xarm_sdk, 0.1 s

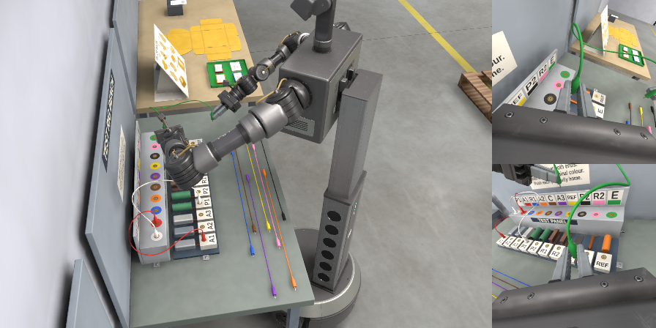R 530 -14 222, 40 81 -43, 90 -44 0, 12. L 622 225 273, 70 -56 -44, -62 -78 0, 12. Base. Camera -423 1396 1494, 36 -64 -68, -88 -48 -2
right.set_servo_cartesian([530.1, -14.1, 222.1, 180.0, -64.4, 63.7])
right.set_gripper_position(94)
left.set_servo_cartesian([621.5, 224.9, 273.1, 179.9, -63.8, -38.4])
left.set_gripper_position(94)
base.move(0.0, 0.0, 0.0)

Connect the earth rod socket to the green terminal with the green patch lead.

right.set_servo_cartesian([553.3, 25.5, 217.0, 180.0, -64.4, 58.2])
right.set_gripper_position(1)
left.set_servo_cartesian([669.7, 186.5, 275.9, 179.9, -63.8, -28.3])
left.set_gripper_position(0)
